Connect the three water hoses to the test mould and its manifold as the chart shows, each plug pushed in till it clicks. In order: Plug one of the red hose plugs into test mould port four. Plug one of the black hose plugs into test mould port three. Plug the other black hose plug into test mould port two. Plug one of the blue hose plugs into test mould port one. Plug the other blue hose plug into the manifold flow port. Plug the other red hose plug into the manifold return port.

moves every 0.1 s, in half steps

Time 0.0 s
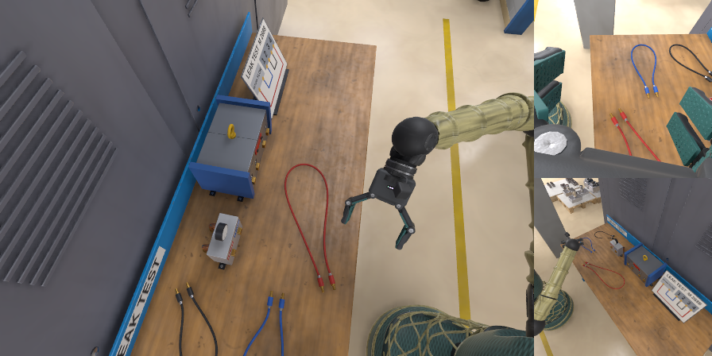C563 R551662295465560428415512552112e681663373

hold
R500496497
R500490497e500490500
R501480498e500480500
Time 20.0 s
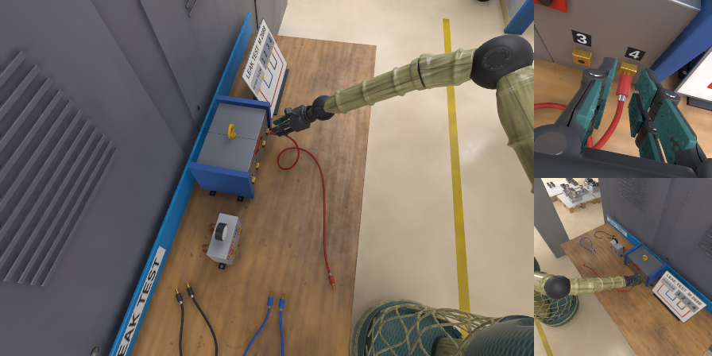C563 R501736426430569518525500597026e629621381

R518452394
R503468382498504499500
R491482374498506499503e442418435
R481494374501508498500e427434431
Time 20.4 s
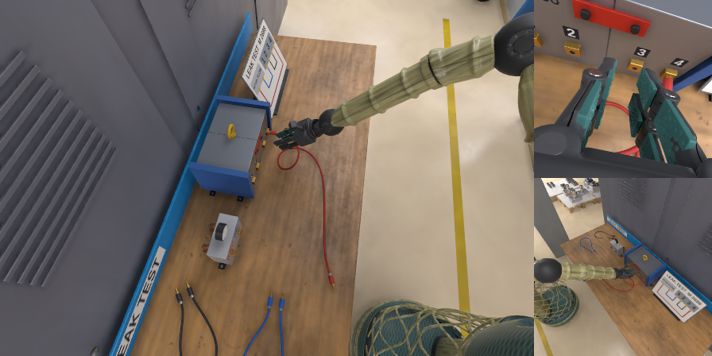C563 R502728402430569519527501596028e622601369

R478502377501510498505e415442421
R473502373498512499500e414450418
R472500372498512499504e414456416
R472500372501512498500e411460406
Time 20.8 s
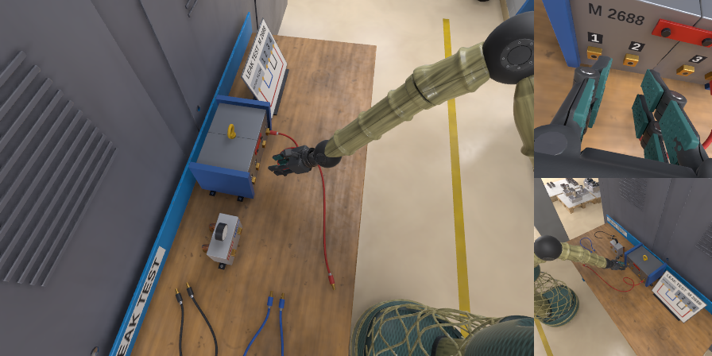C563 R497728375432569525535501594037e604590352

R473502373501514498503e419470412
R475504375498514499500e423476407
R474502376498514499504e420476392
R474502376500516500500e426482394
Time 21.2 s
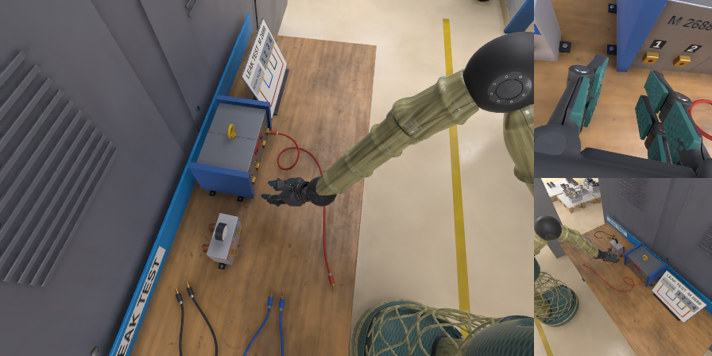C563 R491729348436570532545501589044e587584331

R474500376500516500504e437490406
R475502375500516500500e439492394
R474502376501516498503e437492375
R471502377500516497500e441494363
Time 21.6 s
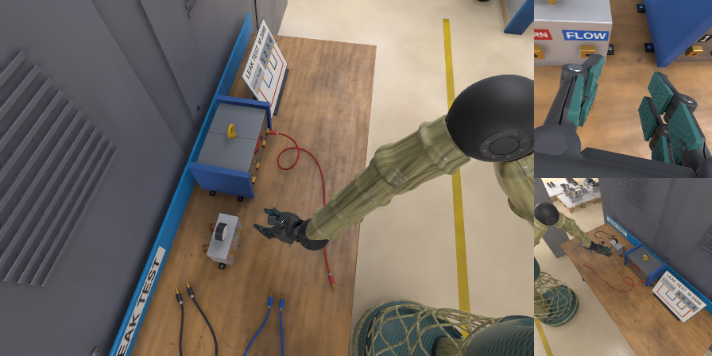C563 R486730321441570540556500583051e573582307

R465500377498516499504e448498361
R456502382500516500500e454508363
R445504389500514500500e460520391
R429506397500514500500e462536436
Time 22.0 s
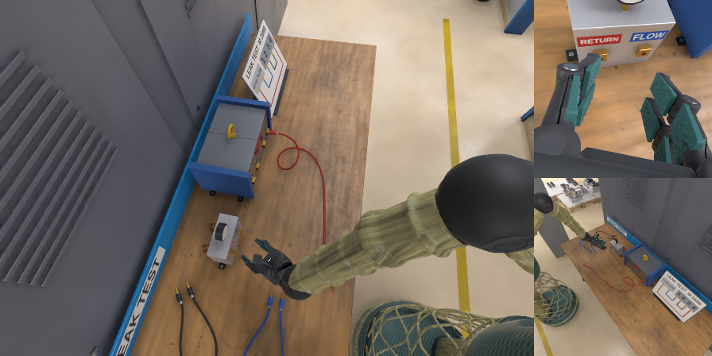C563 R476730295446570546565500576055e563584279

R418506411500514500500e460548476
R406508425500514500500e456558475
R395508436500512500500
R385510441499510502500e451580491
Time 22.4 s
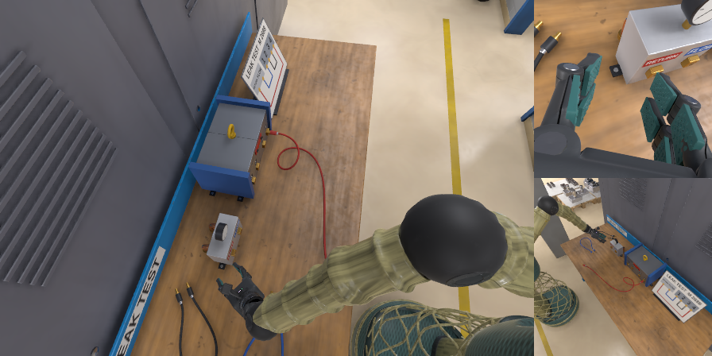C563 R456732278452571552573499568055e553596272

R381512453499510502500e450596514
R383522467499508502500e451604504
R389530472500504503500
R406540476
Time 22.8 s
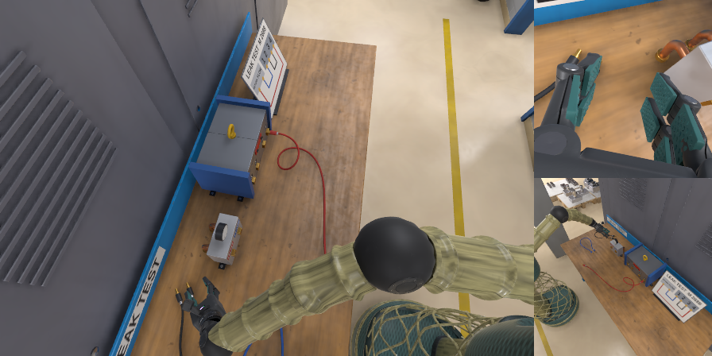C563 R431736269456572554578500563055e542618272

R429546489
R454542499e478576505
R475532506e487556520
R489518507e495528516
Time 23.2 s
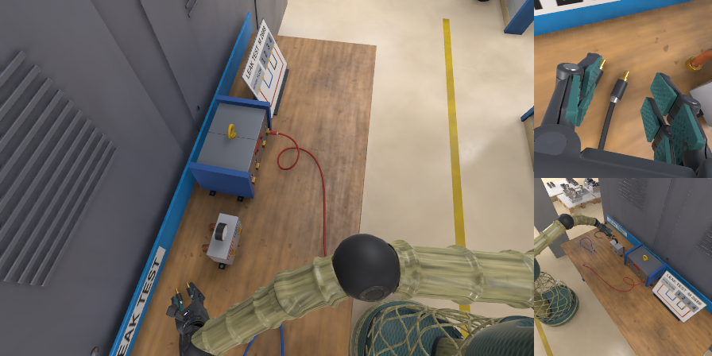C563 R420746267456571555578500563055e537635272

hold
hold
R502498501500500500500
hold
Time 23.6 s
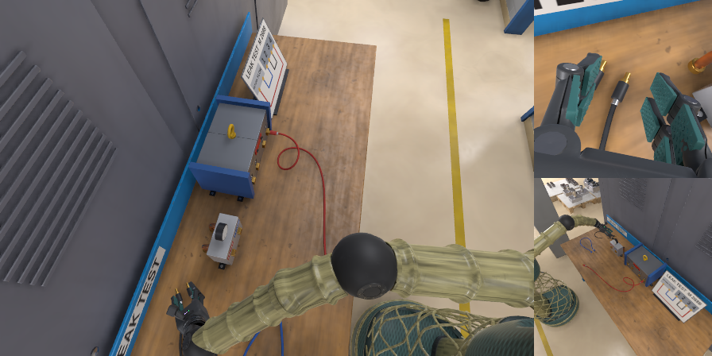C563 R420746268455571555577500563055e537636273

R500500500
R500502500500500500489
R499506502500504500500
R497510507500510500471
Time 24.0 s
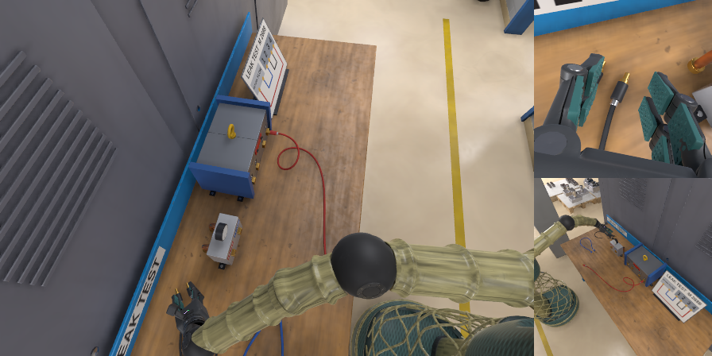C563 R420747268456571555578500562045e537637273

R495514509500516500500
R493518512502520501500
R493528512502522501500
R490532515500520500500
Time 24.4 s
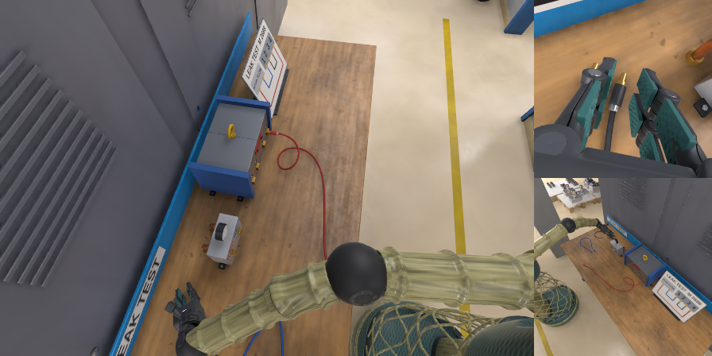C563 R418751271464571561586500551026e535647270

R494534511
R497530507
R500522503502500501500
R500514500
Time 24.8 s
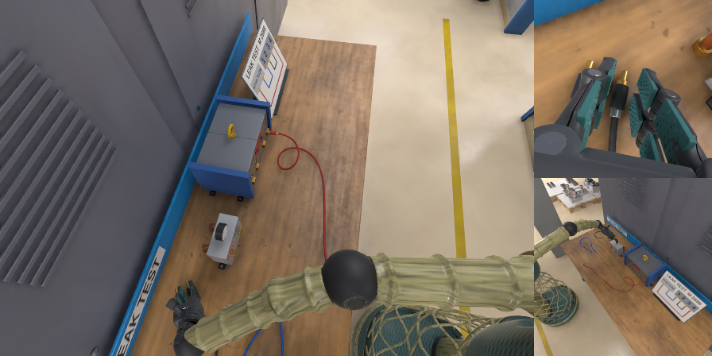C563 R417757273467571562588500547026e534655269

hold
R500504500
R500504500500500500474
hold
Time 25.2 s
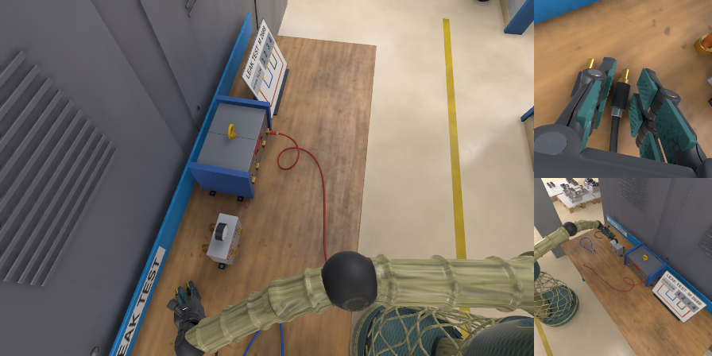C563 R417758272467570563588500547023e534656268

hold
hold
hold
hold
R506484499
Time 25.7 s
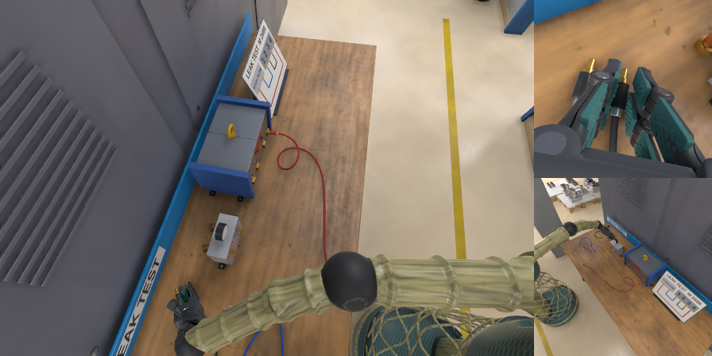C563 R417758272467570563588500547016e534656268

R511464499
R523438500
R537424502500504500500
R562420506500512500500
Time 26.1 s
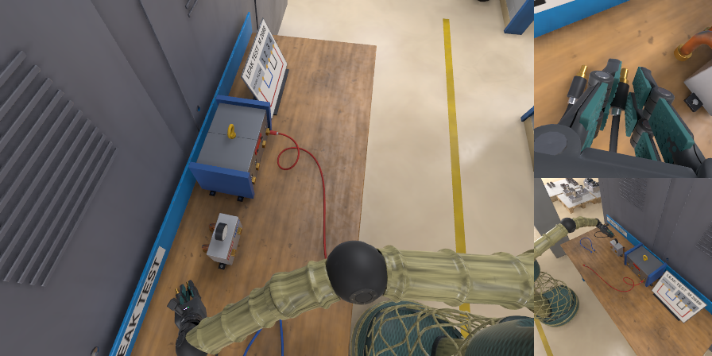C563 R422747272467570563589501546016e536641271

R587426513501522498500e526394518
R605438520501532498500e529404518
R613454522500538497500e526422518
R620468527500538497500
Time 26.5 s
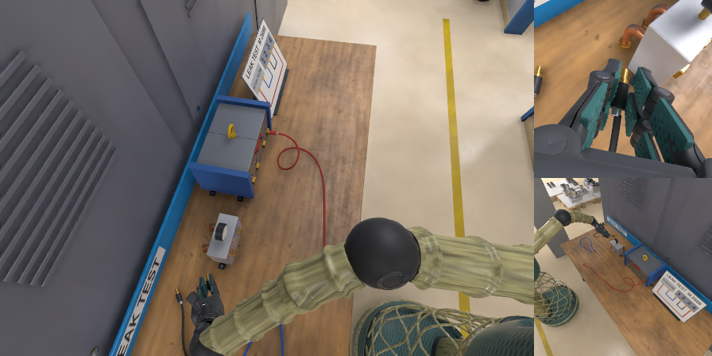C563 R444734276479570568596501528016e542620276

R619476531500536497500
R620480540501528498500
R615484549501518498500
R609488559
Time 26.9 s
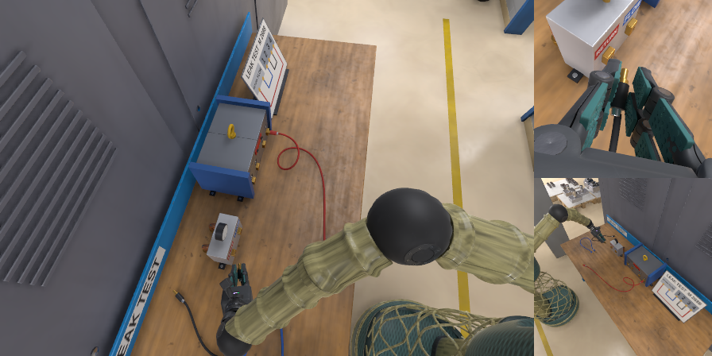C563 R469730284492570571600501509016e549606283

R603490570500504497500
R595494579
R588498589500500497500
R580500592500492497500
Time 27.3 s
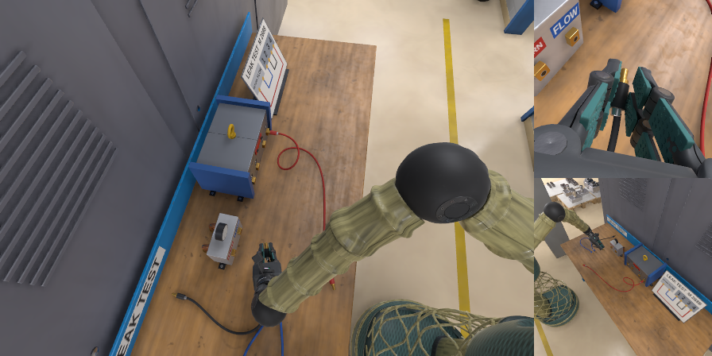C563 R489728301493570571600501509016e559594296

R576500600500484500500
R574500600500478500500
R572500599501474498500e559462560
R573502597501470498500e564466564
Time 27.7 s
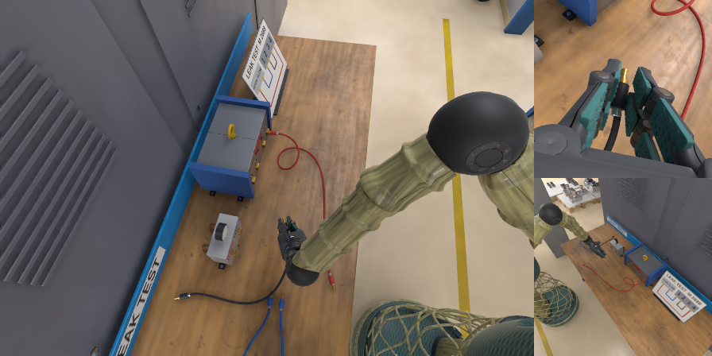C563 R505729322482570569597500524016e571586310

R573502597500468500500e571472578
R570502598500466500500e579478587
R572502599500464500500e589486597
R570502598500464500500
